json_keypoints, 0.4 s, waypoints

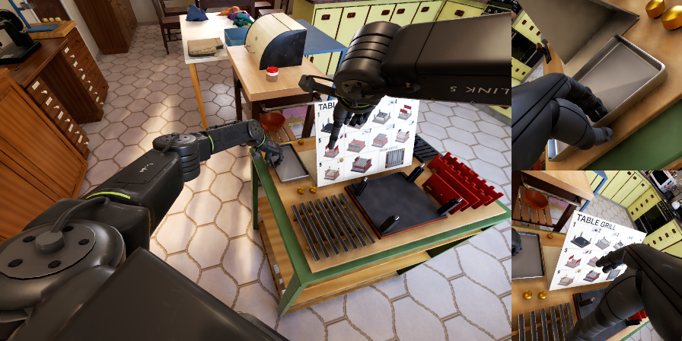R 527 62 353, 0 0 -100, 100 0 0, 81, tips 13 -11 103, 20 89 104, 5 90 105, -9 34 56, -18 32 51. L 652 259 29, 0 0 -100, -70 71 0, 16, tips 13 -25 105, 20 -53 106, 5 -53 105, -8 -34 56, -18 -33 50. Base. Head 29 49. Camera 123 40 639, 57 32 -75, 49 -87 0
{"right": {"points": [527.5, 61.7, 473.4, 477.0, 61.6, 353.5, 577.6, 61.6, 353.3], "thumb": [12.6, -10.6, 103.2], "index": [19.8, 88.9, 104.3], "middle": [5.2, 89.6, 105.3], "ring": [-8.6, 34.0, 55.9], "little": [-18.2, 32.3, 50.6]}, "left": {"points": [652.4, 259.3, 148.5, 639.5, 272.0, 28.5, 664.6, 246.7, 28.5], "thumb": [12.8, -25.2, 104.8], "index": [19.6, -53.3, 105.7], "middle": [5.2, -53.4, 105.2], "ring": [-8.4, -33.9, 55.7], "little": [-17.9, -32.9, 50.0]}, "base": [0.0, 0.0, 0.000], "head": [0.515, 0.850]}

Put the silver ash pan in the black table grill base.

{"right": {"points": [527.4, 61.6, 473.4, 476.9, 61.4, 353.5, 577.5, 61.4, 353.3], "thumb": [12.5, -10.3, 103.3], "index": [19.9, 89.0, 104.3], "middle": [5.3, 89.6, 105.3], "ring": [-8.6, 34.1, 55.8], "little": [-18.0, 32.3, 50.5]}, "left": {"points": [652.3, 259.2, 148.3, 643.8, 267.6, 28.3, 660.3, 250.9, 28.3], "thumb": [12.8, -31.2, 104.8], "index": [19.6, -46.0, 105.8], "middle": [5.2, -48.4, 105.2], "ring": [-8.5, -34.2, 55.8], "little": [-17.2, -32.3, 50.0]}}
